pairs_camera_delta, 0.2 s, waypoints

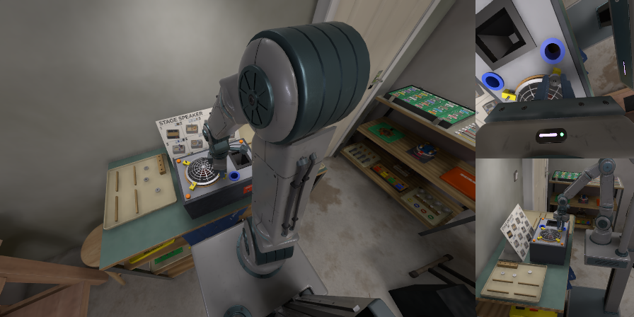R -64 57 665, 1 63 78, 5 78 -63, 23. Base. Camera 1599, 0 -64 -77

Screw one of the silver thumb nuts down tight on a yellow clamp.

position x=-1 y=-1 z=+1 rotation rx=+0.5 ry=+17.1 rz=+22.2 grip=-6 | base forward=+0 left=+0 turn_left=+0.0
